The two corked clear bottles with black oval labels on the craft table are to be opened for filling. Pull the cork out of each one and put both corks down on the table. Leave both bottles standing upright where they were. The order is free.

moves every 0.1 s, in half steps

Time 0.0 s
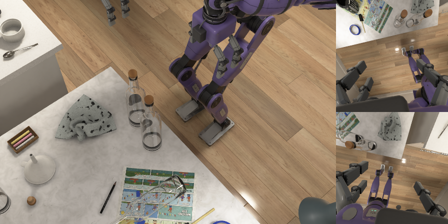C559 R448773515500600500437500577128e421726593 L529754450500600500437500577128e606716474

R500500500500500500484 L500500500500500500460
R503506497497496500500 L486508504500498500460
R503518493492490504500 L467518509500494500460
R506532489485482506500 L443532516500488500500e461492481
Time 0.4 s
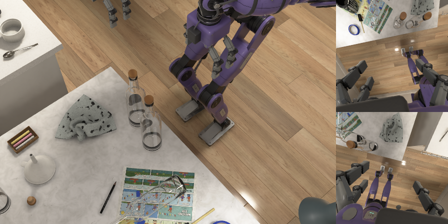C559 R449775514498600496433502574118e421726594 L524757452501600499434501575120e604714475

R509540486479476506500 L423542522500484500460e447500467
R511544480477472507500 L411548523502482501460e434496470
R512546479475472505500 L409550524500480503460e429492476
R512546482475472505500 L409548527500480503500e425494481
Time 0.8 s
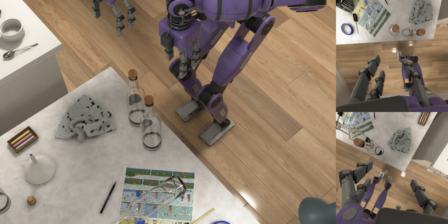C559 R452785509496597478419510557112e418731598 L505768457501600499424501565053e589712469

R511546483477472507500 L408548528500480503500e421498483
R512548482477472507500 L407550525500480503500e417502482
R512546479475472505500 L406550524500480503500e416506483
R512546482474472507500 L409550524500482503500e416514483
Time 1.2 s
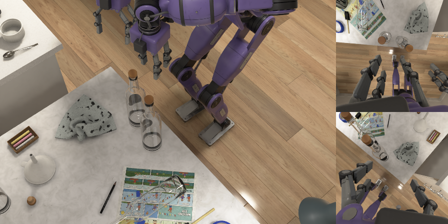C559 R454796505498591460408514536112e415738603 L484779463501600500415501553053e570711466

R512548482475472508500 L410548525500482503500e417524482
R512548482477472507500 L423540522500484503500e429536476
R512548482477472507500 L441532516500488503500e447550467
R512546482477470507500 L465520508500492503500e470546470
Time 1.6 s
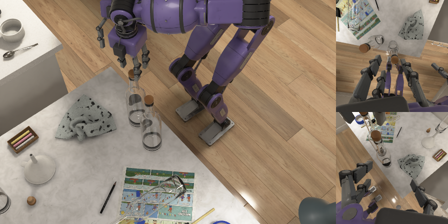C559 R457806501503583444402512513112e413746608 L469787467501600500410501544053e553719461

R514546480477470507500 Le490524484
R514546483474472507500
R515546484474472507500 L499498502
R511548483477472507500
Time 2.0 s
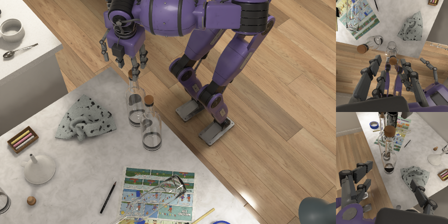C559 R461816497513571431401507488112e411756611 L468787467500600500410500544053e552722459

R511546480477474507500
R511540483479478506500
R509530489485482506500
R504518495490488502500
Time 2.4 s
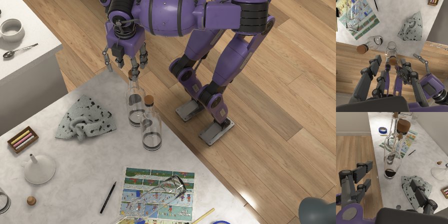C559 R463824494522562425404500472112e410765612 L468787467500600500410500544053e552722459

R501508498
hold
hold
R501502496
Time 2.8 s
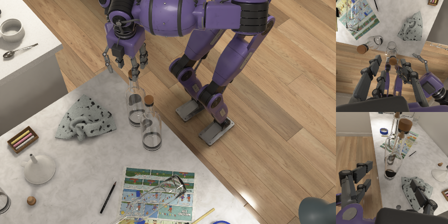C559 R463825494523561424404500471112e410766613 L468787467500600500410500544053e552722459

R505518478
R510538456e493534445
R517554434
R520562424500500500480
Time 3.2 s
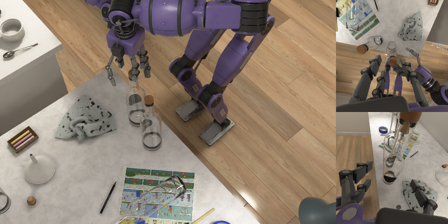C559 R466834483523562425404500471112e409773602 L468787467500600500410500544053e552722459

R521562427
R517554434
R514544447
R511534458
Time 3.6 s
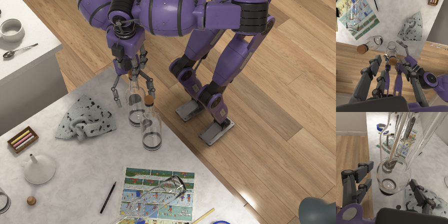C559 R470845469523562425404500471103e411786586 L468787467500600500410500544053e552722459

R506520477
hold
hold
R500498500500502500460
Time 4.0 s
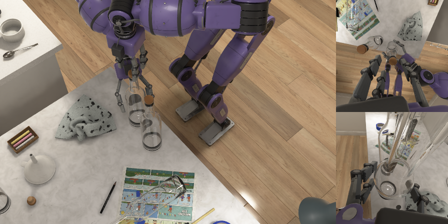C559 R470847468523561424404500471090e412789583 L468787467500600500410500544053e552722459

R500500500500500500460
R500500500500500500460
R499500502500500500460
R500500500500500500490
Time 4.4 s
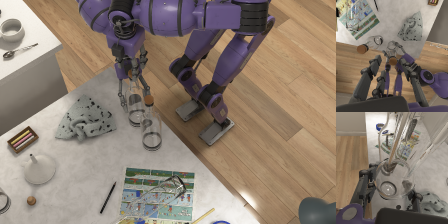C559 R470847467523561424404501471073e412789583 L468787467500600500410500544053e552722459

R498500499500500503490
R500500500500500503490
hold
hold
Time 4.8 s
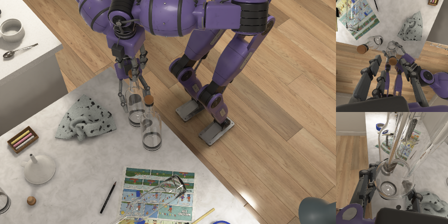C559 R470847467523561424404501472072e412789583 L468787467500600500410500544053e552722459

hold
hold
L500514500500500500492
L500530500
L500536500
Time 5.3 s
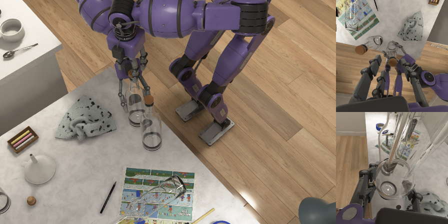C559 R470847467523561424404500472072e412789583 L469790467500600500410500544053e552723458

L498536499
L500534500
L500530500
L500516500
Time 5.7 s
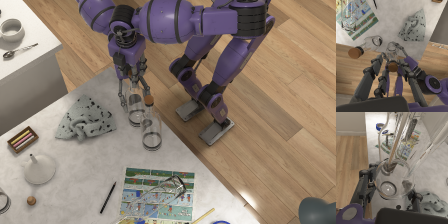C559 R470847467523562424404500472072e412789583 L468798467500600500410500544045e551724457

hold
hold
L500500500500500500460
L500500500500500500460
L500500500500500500460
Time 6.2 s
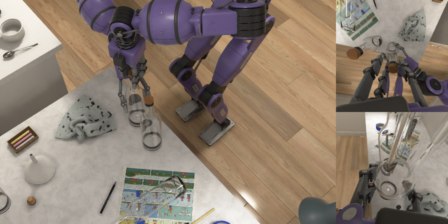C559 R470847467523562424404501472072e412789583 L468798467500600500410500544043e551724457

L500500500500500500460
L500500500500500500469
L500500500
R497502500
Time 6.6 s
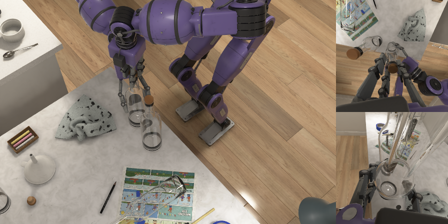C559 R470846467523562425404500471072e412789583 L468798467500600500410500544027e551724457

R497506500 L500494500
R497508500 L500486500
R497512500 L500476500
L500466500
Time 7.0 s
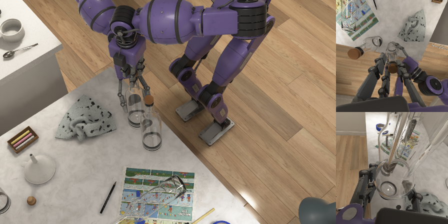C559 R470846467523561424404500471072e412789583 L468797467500600499410500544027e552724457

L499456502
R502508501 L500458500
R502504501 L498464499
R503502500 L500464497e502498501
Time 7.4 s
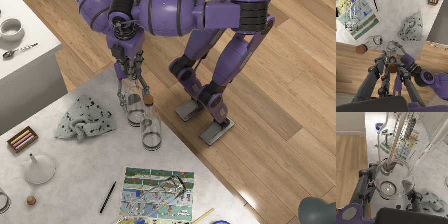C559 R470847467522561424404500472072e412789583 L468787467500600500410500544027e552722459

L500478500
R502500501500500500500 L502494501
hold
hold
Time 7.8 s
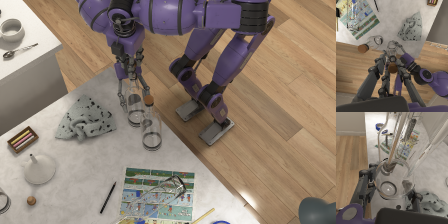C559 R470847467522561424404500472072e412789583 L468785467500600500410500544027e552722459

R503500500500500500540 L516502480500502500500
R503500500500500500540 L536502459500506500500
R503500500502500501540 L552504439502510501500
R501500498500500500540 L563506425500512500500
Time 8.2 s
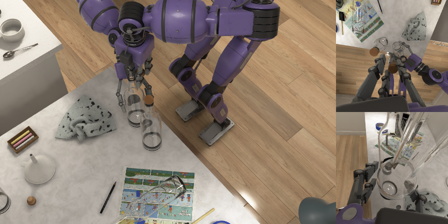C559 R470847467522562424404500472094e412789583 L477786457500600500413500549027e560724456

R500500500500500500540 L570506420500514500500
R500500500500500500525 L570506420498514499500
L570506417498514499500e562534481
R499498502 L570508417498514499500
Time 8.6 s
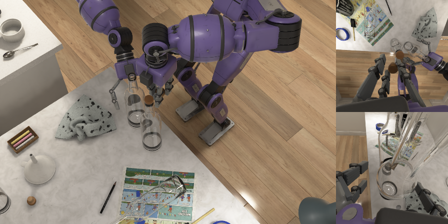C559 R470846468522561424404500472128e412789583 L493787439499600500418500558027e574731451

R496490512 L570514417500514500500
R493478528 L568522419500514500500
R486464546 L566534425498514499500
R482454557 L564546428498516499500
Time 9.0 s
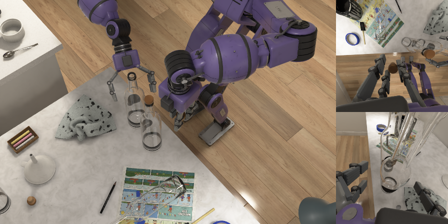C559 R468841475522561424404500472128e410785589 L508794422500600501426499567027e586738449

R481446565e490436566 L557558433498516499500
R481444567 L552570439498516499500
R480446566 L546582447497516500500
R482450563 L539590455499514502500
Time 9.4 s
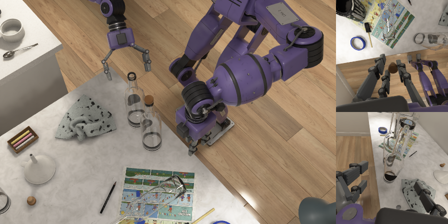C559 R463829490522561424404500472128e409772605 L519810409500600500434500576027e593743449

R487460551 L532596464500514500500
R489470535 L526598467500514500500
R493484518 L524600470499514502500
R498496506 L523602472499512502500
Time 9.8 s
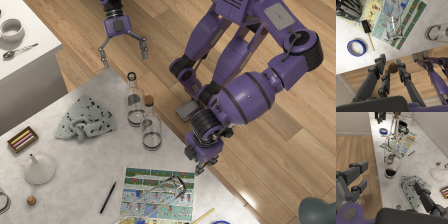C559 R462823496522561424404500472128e411764616 L525832402500600501443499582027e592746448

L523602472497512500500e482518491
L521602474497512500500
L516604480499510502500
L510602488499508502500
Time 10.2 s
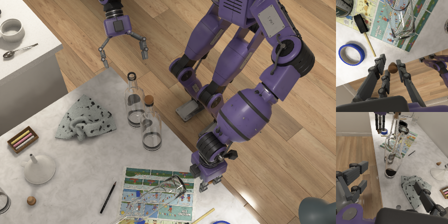C559 R462823496522561424404500472128e411764616 L530855397500600501450500587027e586750445

R500500500 L505590494e448516488
L500572497e449510492
L497550500e461510494
L499534502500500500525e474508497
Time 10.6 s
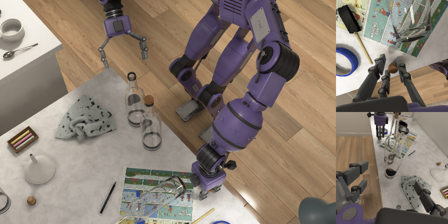C559 R462823496522561424404500472128e411764616 L530869396500600500451500587027e575753443

L500516500
hold
L500502500
hold
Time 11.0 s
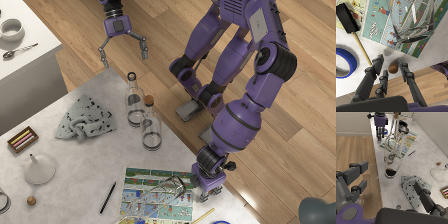C559 R461823496522561424404500472128e411764616 L530871396500600500451500587039e574754443

hold
hold
hold
R501478496507502501460 L500476500
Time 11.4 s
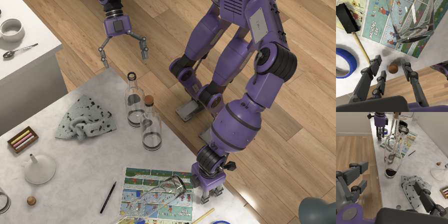C559 R461823496522562425404500472128e411764616 L530870396500600500451500587052e574754443

R501454493513506500460 L499452502499500502540
R504430488520510501460 L497434510501506508540
R508416484527512501460e509422448 L496428520501512514540
R511410473532512502460e514416429 L491434526501518521540
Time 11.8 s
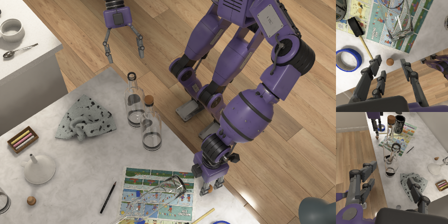C559 R462807493516574435402503480087e412751608 L529855399492600500457497590053e586749445

R513416464532514502460e518426414 L490446531501522527540
R517426454532514502466e523436398 L489450532500524528540
R521436445533514504500e531440386 L488450534500524528540
R526450436533514504500e542446375 L488450534501524527500
